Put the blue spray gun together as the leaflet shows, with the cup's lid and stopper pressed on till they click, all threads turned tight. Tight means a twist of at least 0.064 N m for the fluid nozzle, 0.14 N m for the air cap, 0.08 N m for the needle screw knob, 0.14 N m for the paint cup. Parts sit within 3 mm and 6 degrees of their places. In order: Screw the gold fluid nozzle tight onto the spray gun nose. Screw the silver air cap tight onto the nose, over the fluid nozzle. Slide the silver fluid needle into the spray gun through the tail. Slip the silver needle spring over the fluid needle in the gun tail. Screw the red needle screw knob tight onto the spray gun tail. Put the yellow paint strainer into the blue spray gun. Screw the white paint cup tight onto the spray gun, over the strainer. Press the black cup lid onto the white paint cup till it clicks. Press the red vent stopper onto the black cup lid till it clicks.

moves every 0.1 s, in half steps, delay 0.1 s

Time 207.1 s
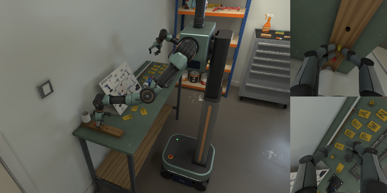C535 R517680698463586534592529526033t500474645i512525647m488524647e610666671 L415734506483598512489510401016t500517645i512484647m488484646e504663492

hold
L502500499t500497500i500504500m500504500
Lt500496500i500505500
Li500505500m500505500
Lt500496501i500505500m500505500
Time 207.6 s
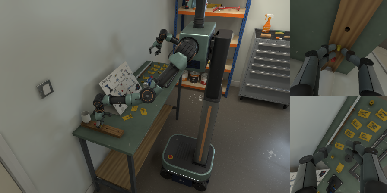C535 R517680698463586534592529526033t500474645i512525647m488524647e610666671 L415734506482598511489509401011t500515645i512487647m488487647e504663493

Lt500496501i500505500m500505500
Lt500496500i500505500m500505500
Lt500495500i500505500m500505500
Lt500499500i500501500m500501500
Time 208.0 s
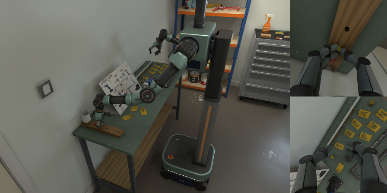C535 R517680698463586534592529526033t500474645i512525647m488524647e610666671 L415734506482598511489510401002t500511646i512491647m488492647e504663493

Lt500496498i500503498m500501499
Li500503498m500501499
Lt500495498i500505498m500503499
hold
